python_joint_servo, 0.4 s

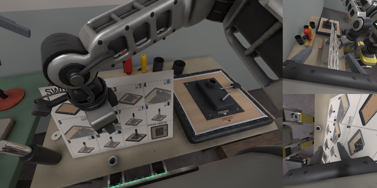R joints 105 3 -98 115 -79 77 -3, 262 55 946, 0 0 -100, 92 38 0, 46. L joints 131 69 -120 99 -24 76 -71, 399 215 1129, -6 -81 -58, -100 7 0, 110. Torso joints 385. Base. Head -12 52. Camera 113 -16 1251, 60 -13 -79, -21 -98 0
right.servo_j([1.838, 0.047, -1.711, 2.002, -1.375, 1.349, -0.049])
right.gripper.move(0.046)
left.servo_j([2.290, 1.211, -2.096, 1.724, -0.424, 1.332, -1.236])
left.gripper.move(0.110)
torso.move(0.385)
base.move(0.000, 0.000, 0.000)
head.move(-0.209, 0.914)

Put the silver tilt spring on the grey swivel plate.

right.servo_j([1.701, -0.152, -1.889, 2.047, -1.616, 1.211, 0.135])
